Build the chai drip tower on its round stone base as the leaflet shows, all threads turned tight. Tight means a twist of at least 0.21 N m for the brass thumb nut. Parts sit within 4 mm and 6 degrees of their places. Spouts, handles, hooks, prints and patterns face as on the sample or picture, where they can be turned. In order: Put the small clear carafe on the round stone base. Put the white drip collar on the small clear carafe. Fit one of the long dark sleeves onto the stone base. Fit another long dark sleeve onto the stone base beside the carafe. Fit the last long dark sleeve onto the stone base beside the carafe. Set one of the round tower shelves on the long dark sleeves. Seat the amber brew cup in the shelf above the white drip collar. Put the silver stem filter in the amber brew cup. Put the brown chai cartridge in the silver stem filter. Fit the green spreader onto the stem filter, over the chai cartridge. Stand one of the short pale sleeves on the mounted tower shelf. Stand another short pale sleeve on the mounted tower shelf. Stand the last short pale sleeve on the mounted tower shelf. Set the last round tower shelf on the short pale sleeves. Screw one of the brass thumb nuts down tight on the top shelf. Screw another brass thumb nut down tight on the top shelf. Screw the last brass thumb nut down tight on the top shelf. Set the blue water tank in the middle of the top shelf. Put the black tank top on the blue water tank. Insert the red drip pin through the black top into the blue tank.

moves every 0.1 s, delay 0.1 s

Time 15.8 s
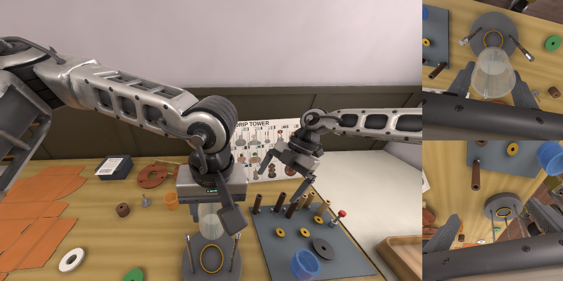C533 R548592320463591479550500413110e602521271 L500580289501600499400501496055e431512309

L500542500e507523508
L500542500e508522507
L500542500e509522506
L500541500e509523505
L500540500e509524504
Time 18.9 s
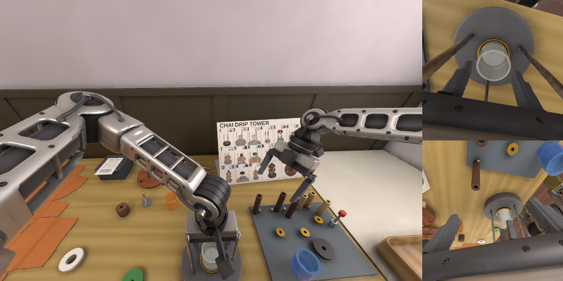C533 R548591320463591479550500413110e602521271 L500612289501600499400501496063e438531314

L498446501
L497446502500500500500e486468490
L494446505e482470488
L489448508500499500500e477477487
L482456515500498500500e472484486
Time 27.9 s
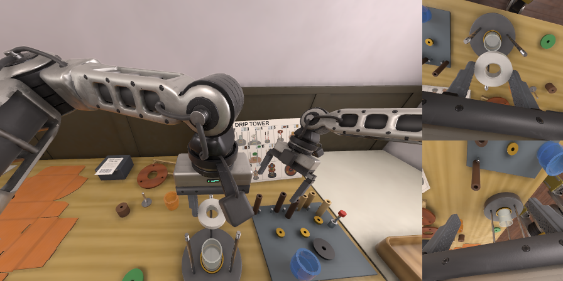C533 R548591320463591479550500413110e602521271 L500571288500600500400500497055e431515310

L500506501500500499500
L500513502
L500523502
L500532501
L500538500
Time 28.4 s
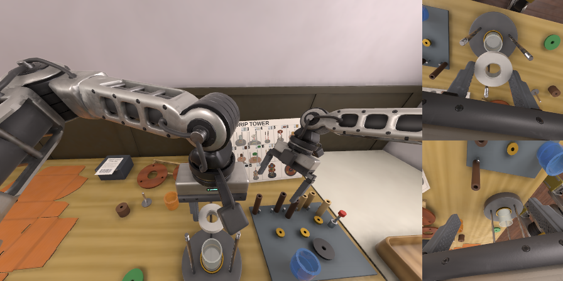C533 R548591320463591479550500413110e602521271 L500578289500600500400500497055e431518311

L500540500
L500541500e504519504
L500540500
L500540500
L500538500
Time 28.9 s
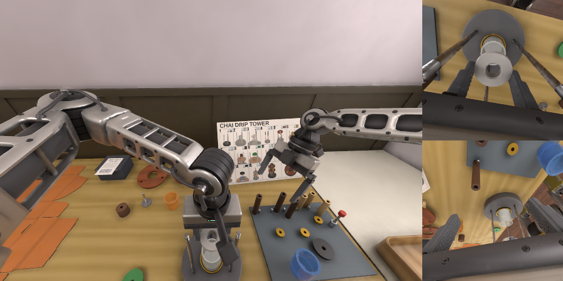C533 R548592320463591479550500413110e602521271 L500601289500600500400500497055e433530313

L500530500
L501521500
L500514500
L500510500
L500507500
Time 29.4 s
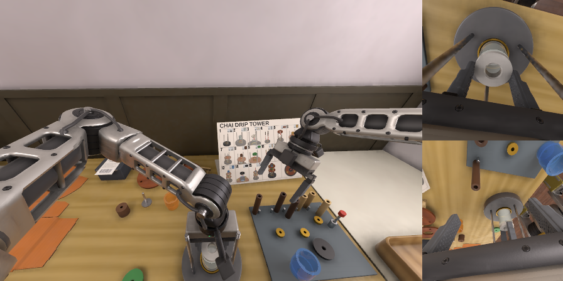C533 R548592320463591479550500413110e602521271 L500614289500600500400500497055e435539314

L500506501
hold
L500501500
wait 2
L500500500500500500510
L500500500500500500509
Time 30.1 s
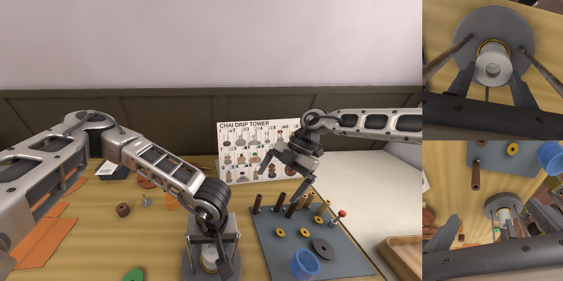C533 R548592320463591479550500413110e602521271 L500616289500600500400500497055e435540314

hold
hold
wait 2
L500495500
L500487500
L500475500
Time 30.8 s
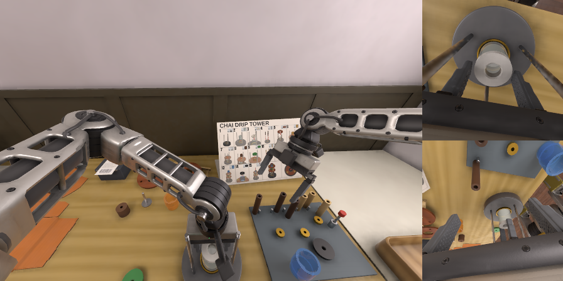C533 R548592320463591479550500413110e602521271 L500615289500600500400500497064e435540314

L500464500
L499455500499500500500
L498449501499499500500e490470496
L497447503498498500500e488470494
L495447505497497500500e486473492
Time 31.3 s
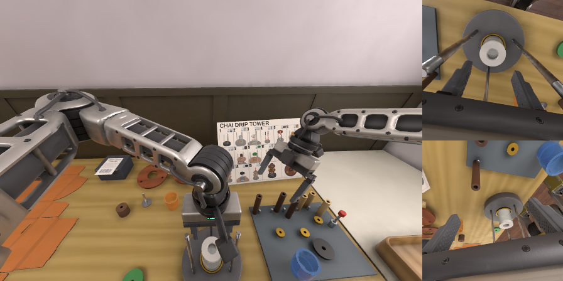C533 R548592320463591479550500413110e602521271 L499594289501600499400501496064e432528313

L491449508495495500500e481479491
L488452511492492500500e478484490
L484462515489490499500
L480474518488488498500
L478487520488487497500
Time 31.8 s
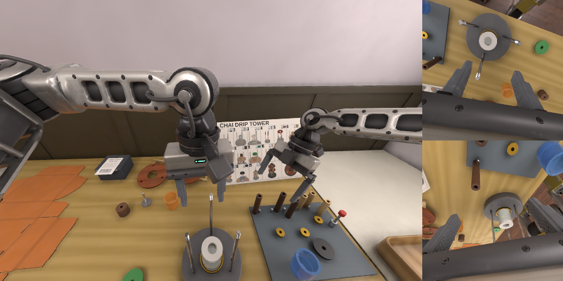C533 R548591320463591479550500413110e602521272 L494568294503599487401501484064e420518307

R500499500 L479497520487487497500
R502496500499502501500 L479504520487487497500
R505494500498504503495 L480507521488487496500
R510497500498509505500 L480510520489487495500
R515503500497513508474 L480514520489487494491
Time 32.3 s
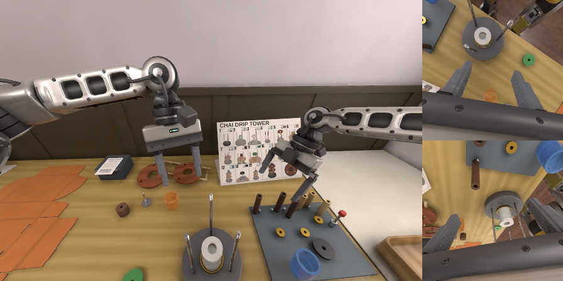C533 R549590320461590479547500412105e603521270 L482566305515593466408500460064e406525302

R518508501496515509500 L480518521489487494500
R518511502496516510486 L480522522489487494491
R518512501497516510500 L481526522489487493500e486514489
R518512501498515510473 L481531521490487492486
R519512502499515510500 L481535522491487491500
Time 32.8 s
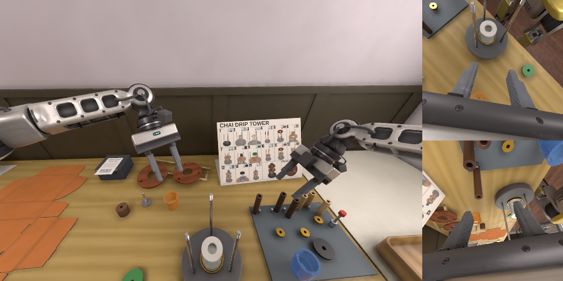C533 R558594321441580488521500402065e612528262 L471576317537580453421500438047e396535295

R519513503499516510495 L481538522491487491500
R519515503499516510500 L484537519493489493500
R518516502500514510500 L487533515495491494500
R513515501501510507500 L492524510497495496500
R507512501501506503500 L496515505499497498500
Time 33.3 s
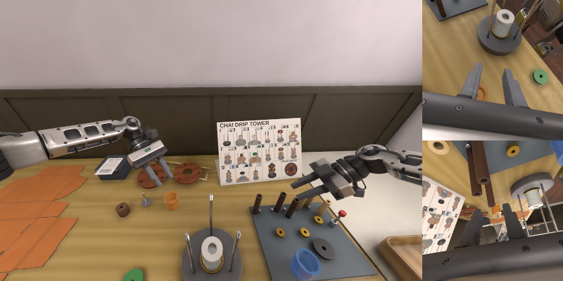C533 R569602322426567506492500400033e619538253 L461596327558566452437500422033e393545293

R502507501 L499507502
R500502500500501501500
R500500500
hold
hold
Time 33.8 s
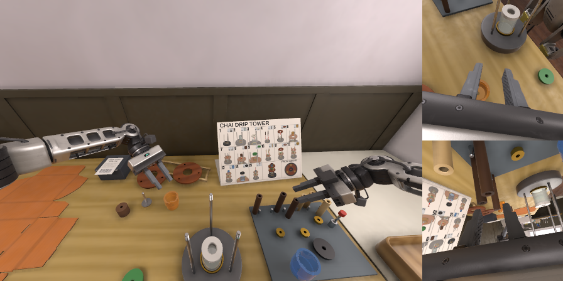C533 R571605323424564511486500401033e620540251 L460600329561564453439501421033e394547293

hold
R499503500
R499508500e498500504
R500514500
R501518501
R500519500500499499500
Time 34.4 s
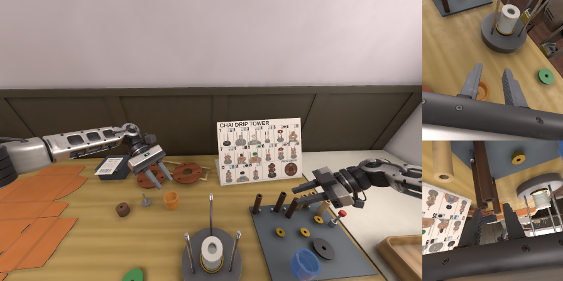C533 R571608323424564511486500401033e619541252 L460600329561564453439501421033e394547293

R500517500
R500513500
R500508500
R500503500
R500501500
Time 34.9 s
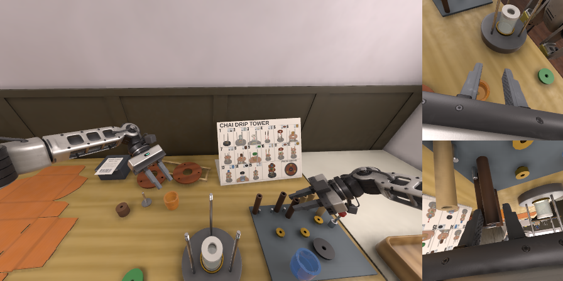C533 R571616323424565510487500401033e618545255 L460600329561564453439501421033e394547293

R500500500500500500479
R500500500
hold
hold
R500500500500500500492
hold
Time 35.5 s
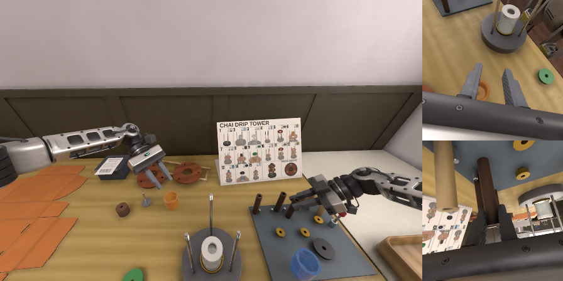C533 R571617323424565510487500401019e618545255 L460600329561564453439501421033e394547293

hold
R500495500
R500488500
R500480500
R499475500
R494473496
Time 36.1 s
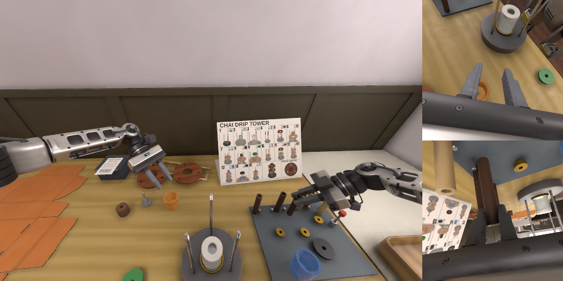C533 R570610323424565510487500401019e619543253 L460600329561564453439501421033e394547293

R487473491500498500500
R479469485500496501500e505481491 Le500500500
R472466481499495501500
R468464479499495500500
R466465477500494500500
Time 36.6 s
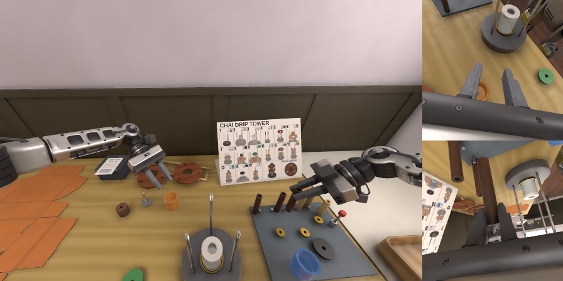C533 R560593315424565506492500400019e622534248 L460600329561564453439501421033e394547293

R466465476500494500500
R466465476500494500500
R466465477500494501500
R466466477500494501500e497482500
R466466477500494500500
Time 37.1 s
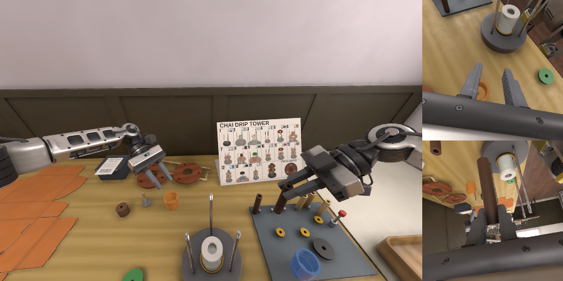C533 R541574302424565497503500400019e622525245 L460600329561564453439501421033e394547293

R466466477500495500500
R467467477500495501500
R468468478499495501500
R469470479499495500500
R471473480500495500500e488480508
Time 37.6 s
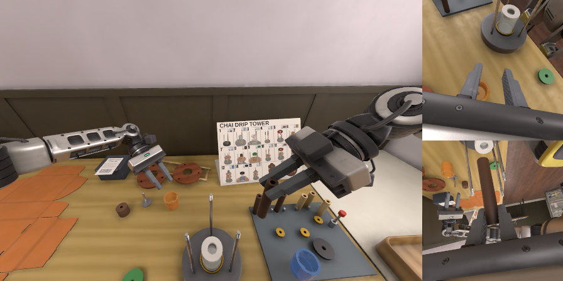C533 R523556290424565490513500401019e619516247 L460600329561564453439501421033e394547293

R473477481500495501500e488481507
R477481484500496501500
R484489489500497500500
R490497493
R495500497500499501500
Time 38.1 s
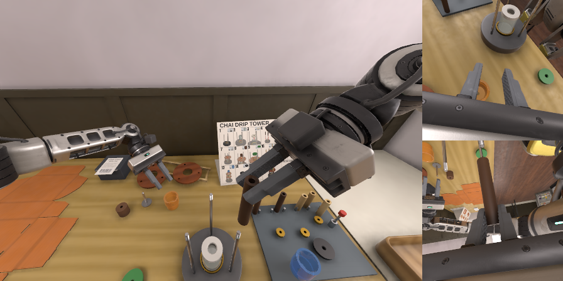C533 R511546281426565484521500402019e613506251 L460600329561564453439501421033e394547293

hold
hold
R501506500
R501512499500500499500
R501516499
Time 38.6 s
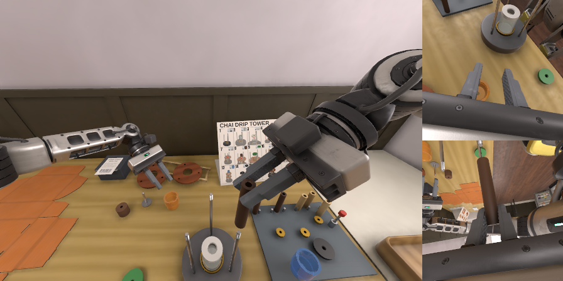C533 R510548281425564484521500402019e612507252 L460600329561564453439501421033e394547293

R500518499
R500516500
R500513500
R500514500
R500518500
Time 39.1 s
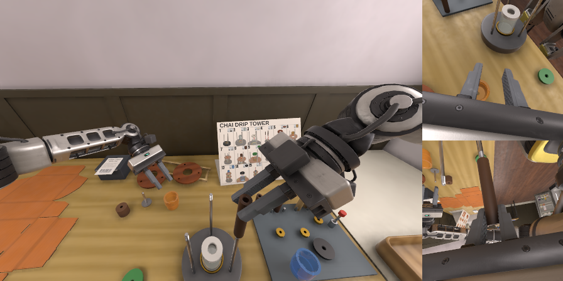C533 R510556280426565484521500402019e613510254 L460600329561564453439501421033e394547293

R500527500e500507506
R500536500e498510509
R500540500
R501542500
R501542500
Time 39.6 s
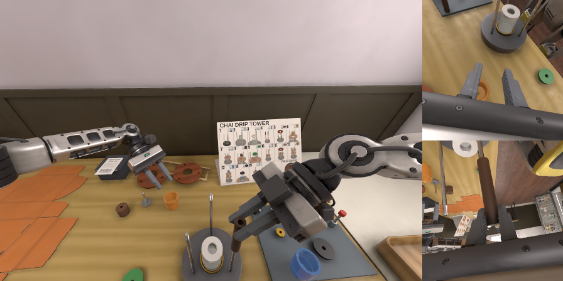C533 R510574280426565484521500402019e612516258 L460600329561564453439501421033e394547293

R500542500
R500542500
R501541501e495519511
R501540500
R500538500
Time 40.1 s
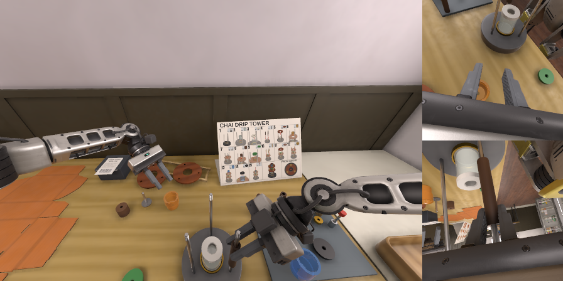C533 R510598280426565484521500402019e610528264 L460600329561564454439501421033e394547293

R500529500
R500520500
R500513500
R500508500
hold
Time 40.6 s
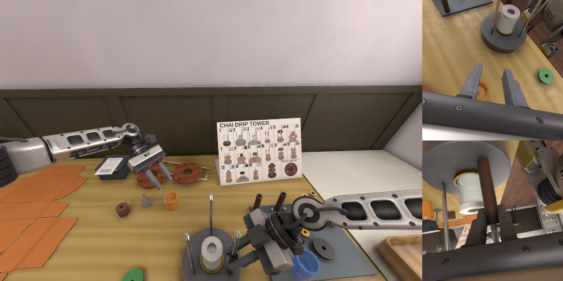C533 R510611280426565484521500402019e608537268 L460600329561564454439501421033e394547293

hold
hold
R500500501500500500510
R500500500500500500508
R500500500
hold
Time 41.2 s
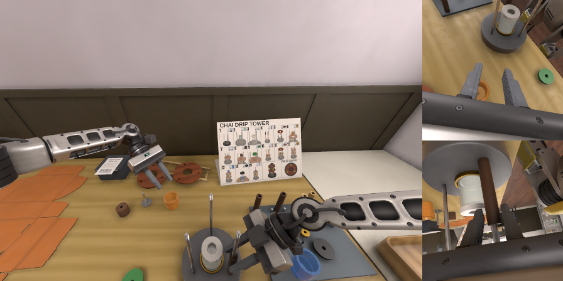C533 R510611280426565484521500402027e608537268 L460600329561564453439501421033e394547293

hold
hold
R504496500
R509492501
R515486503
R518481504
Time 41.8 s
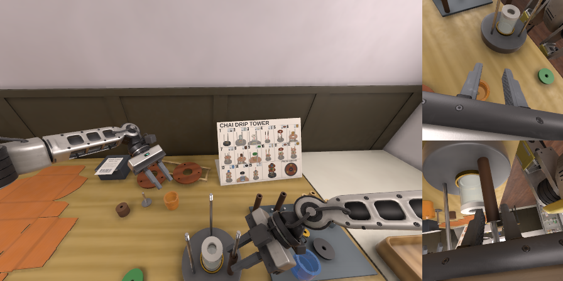C533 R512609281426565484521500402027e610537266 L460600329561564453439501421033e394547293

R514483504
R509487505
R513491512 L500500500
R521495521500500500503
R529498529e505502493
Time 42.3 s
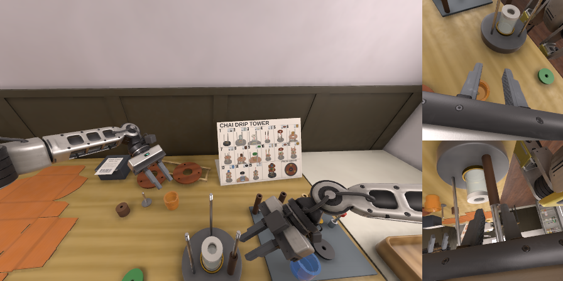C533 R520601284426565484521500402027e616534259 L461600329561564453439501421033e394547293

R534500535e503503496
R536500538e501506499
R537501538500500501500e499506502
R537502538
R536503537500500500503
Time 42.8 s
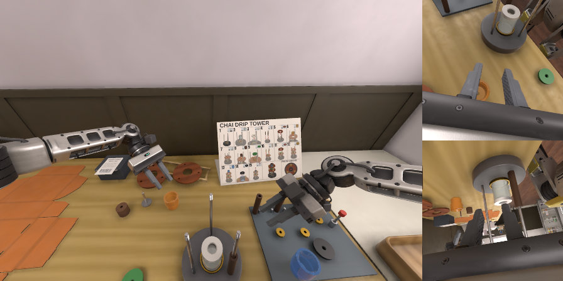C533 R538600303425564484521500402030e617536257 L460600329561564453439501421033e394547293

R534503535
R532503533
R529505530
R525507526
R517508518
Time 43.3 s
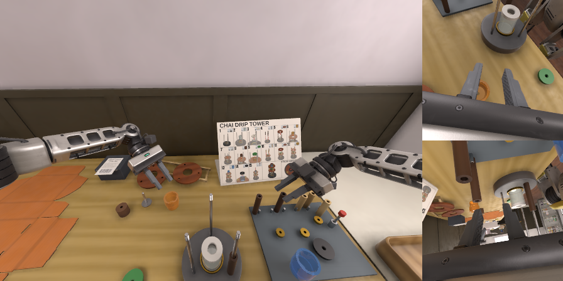C533 R557602322425564484521500402033e611541265 L460600329561564454439501421033e394547293

R510507510
R504504504
hold
hold
R501504501
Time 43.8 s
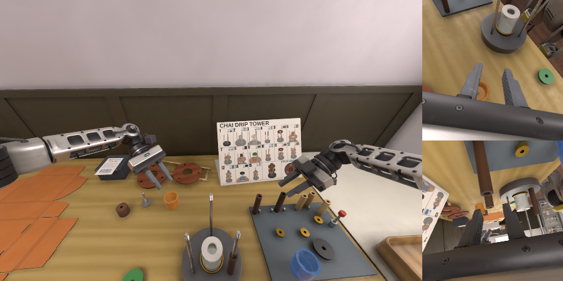C533 R562605327425564484521500402033e607544269 L460600329561564453439501421033e394547293

R501508502
R500514502
R500519501e493508506
R500520500
R500518500
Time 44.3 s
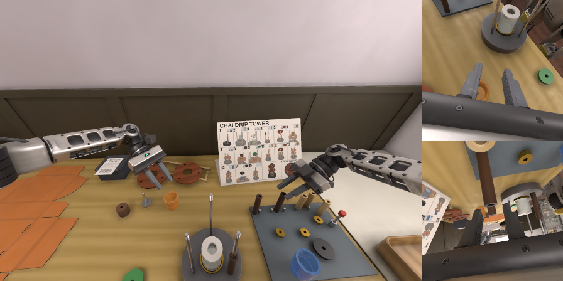C533 R562611328425564484521500402033e605547270 L460600329561564453439501421033e394547293

R500513500
R500508500
R500504501
hold
hold
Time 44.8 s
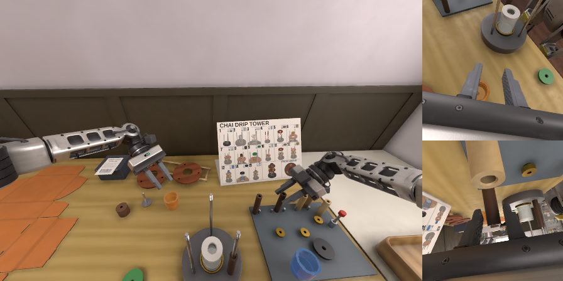C533 R562617328425564484521500402033e602551271 L460600329561564453439501421033e394547293

R500500500500500500479
hold
hold
hold
R500500499500500500492
hold
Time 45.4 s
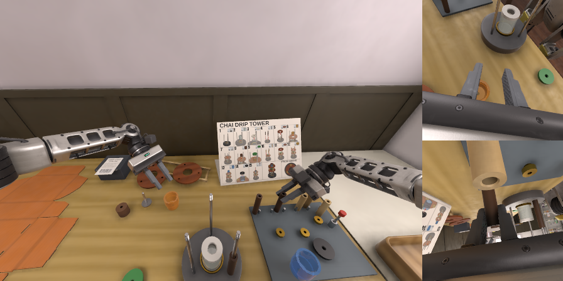C533 R562617328425564484521500402019e602551272 L460600329561564453439501421033e394547293

R500500500
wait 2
R500494500
R500486500
R500475500
R498465499500499500500
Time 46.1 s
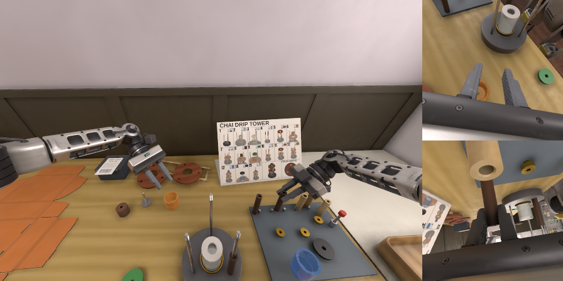C533 R562614328425564484521500402019e604549271 L460600329561564453439501421033e394547293

R490458496500497500500
R480455492500495500500e507471495
R472456488500494500500
R467458486500493500500
R463461484499491500500
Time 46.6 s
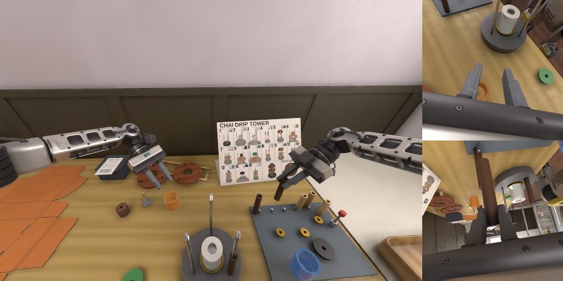C533 R554592325427565480527501404019e608536268 L460600329561564453439501421033e394547293

R461464483499490501500
R460466483500490501500
R459467483500491500500e488479507
R459467483500491500500
R459467483500490500500
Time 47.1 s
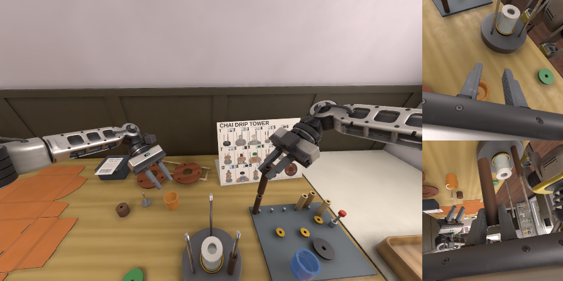C533 R532572315431565467543500410019e604525271 L460600329561564453439500421033e394547293

R460468483500490501500
R461469483500491501500
R463470484500492500500
R465473485500492500500e475484510
R468477487499492500500e475486509
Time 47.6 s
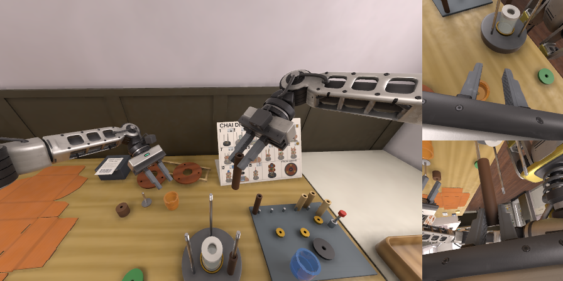C533 R511555306438565455559500419019e593517277 L460600329561564453439501421033e394547293

R472482488499493500500e478490508
R480490492500496501500
R488497495500498501500
R495500498
R498500500
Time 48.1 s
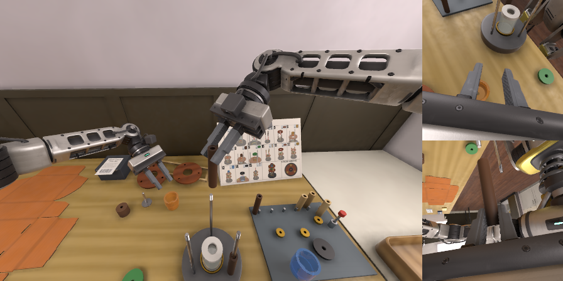C533 R498547300443564449567500426019e583512281 L460600329561564453439501421033e394547293

hold
R500500500
R500501500
R500506500
R501511500501499500500
R501516501
